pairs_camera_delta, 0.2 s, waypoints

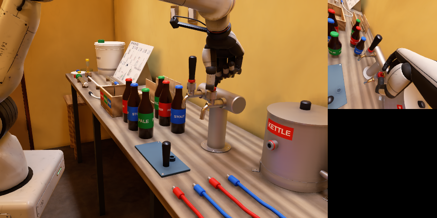R 157 -62 923, -1 95 31, 38 -28 88, 14, tips 25 41 155, 25 92 157, 9 61 105, -14 57 94, -31 56 84. Base. Camera 467, 1 -95 -31

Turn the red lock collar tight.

position x=+0 y=+0 z=+1 rotation rx=+0.4 ry=-19.2 rz=-5.5 grip=-1 thumb thumb_x=+0 thumb_y=+0 thumb_z=+0 index index_x=+0 index_y=+0 index_z=+0 middle middle_x=+0 middle_y=+0 middle_z=+0 ring ring_x=+0 ring_y=+0 ring_z=+0 little little_x=+0 little_y=+0 little_z=+0 | base forward=+0 left=+0 turn_left=+0.0
